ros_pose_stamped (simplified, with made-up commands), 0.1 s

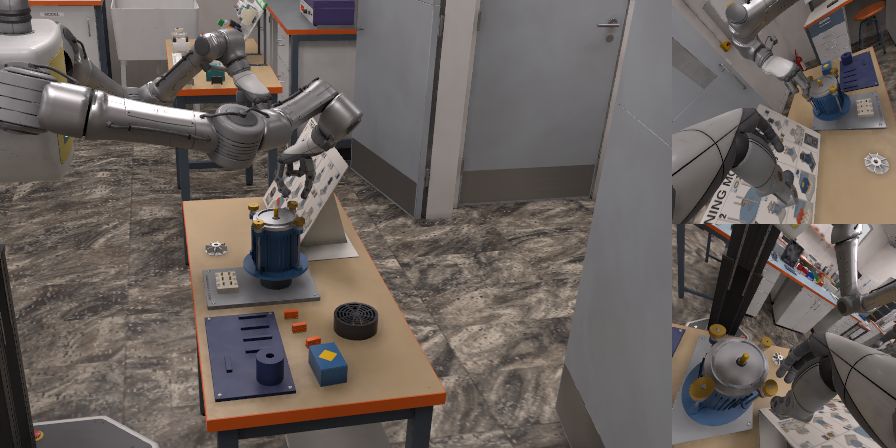R 636 56 228, 0 1 -100, -86 51 0, 28, tips 15 29 134, 25 73 135, 7 73 135, -11 43 71. L 564 319 308, 0 1 -100, -63 78 1, 18, tips 16 -27 122, 17 -75 123, 7 -47 80, -11 -43 71. Base. Camera 335 -1644 963, 21 88 -43, 98 -22 4
right_pose: {position: {x: 0.6356, y: 0.0555, z: 0.2279}, orientation: {x: -0.495, y: 0.869, z: 0.004, w: 0.004}}
right_gripper: {position: 0.0280}
right_thumb: {thumb_x: 0.0149, thumb_y: 0.0286, thumb_z: 0.1342}
right_index: {index_x: 0.0254, index_y: 0.0727, index_z: 0.1350}
right_middle: {middle_x: 0.0073, middle_y: 0.0730, middle_z: 0.1354}
right_ring: {ring_x: -0.0107, ring_y: 0.0434, ring_z: 0.0713}
left_pose: {position: {x: 0.5638, y: 0.3188, z: 0.3077}, orientation: {x: 0.333, y: -0.943, z: -0.003, w: 0.001}}
left_gripper: {position: 0.0180}
left_thumb: {thumb_x: 0.0159, thumb_y: -0.0271, thumb_z: 0.1218}
left_index: {index_x: 0.0173, index_y: -0.0752, index_z: 0.1233}
left_middle: {middle_x: 0.0071, middle_y: -0.0475, middle_z: 0.0804}
left_ring: {ring_x: -0.0106, ring_y: -0.0433, ring_z: 0.0714}
base: {forward: 0.0000, left: 0.0000, turn_left: 0.000}

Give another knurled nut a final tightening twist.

right_pose: {position: {x: 0.6334, y: 0.0533, z: 0.2188}, orientation: {x: -0.489, y: 0.872, z: 0.000, w: 0.001}}
right_gripper: {position: 0.0283}
right_thumb: {thumb_x: 0.0154, thumb_y: 0.0280, thumb_z: 0.1335}
right_middle: {middle_x: 0.0075, middle_y: 0.0731, middle_z: 0.1357}
right_ring: {ring_x: -0.0107, ring_y: 0.0432, ring_z: 0.0709}
left_pose: {position: {x: 0.5638, y: 0.3192, z: 0.3076}, orientation: {x: 0.333, y: -0.943, z: -0.003, w: 0.001}}
left_thumb: {thumb_x: 0.0154, thumb_y: -0.0273, thumb_z: 0.1216}
left_index: {index_x: 0.0172, index_y: -0.0754, index_z: 0.1232}
left_middle: {middle_x: 0.0072, middle_y: -0.0475, middle_z: 0.0805}
left_ring: {ring_x: -0.0107, ring_y: -0.0433, ring_z: 0.0715}
base: {forward: 0.0001, left: 0.0000, turn_left: 0.000}
